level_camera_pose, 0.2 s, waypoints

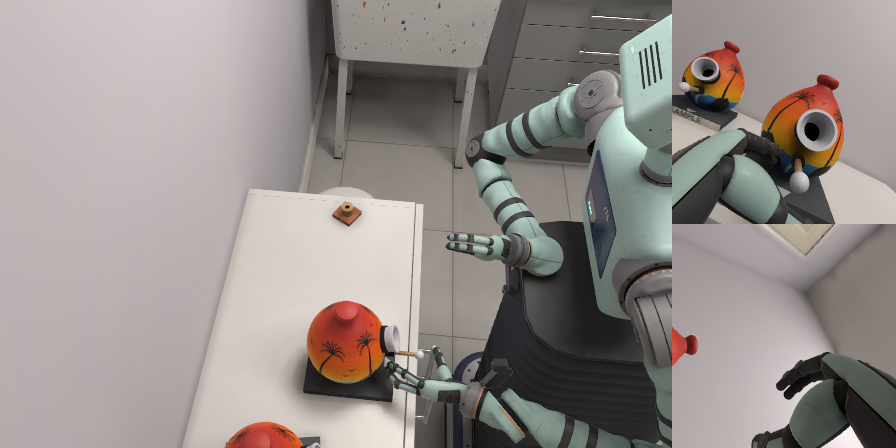R 218 992 740, -98 3 18, -12 -88 -46, 47, tips 12 9 105, 20 69 105, 6 69 106. L 147 1132 574, -41 26 87, 91 11 40, 81, tips 13 10 103, 18 -89 104, 3 -89 105. Base. Camera 1188, 0 78 62, 100 0 0
R555748435402503518488412454047t500500500i500500500m500500500 L537783393459526587591511540081t500500500i500500500m500500500 B500500500

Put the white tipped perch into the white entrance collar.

R555748436402503519488412454047 L537783394459526587591511540081
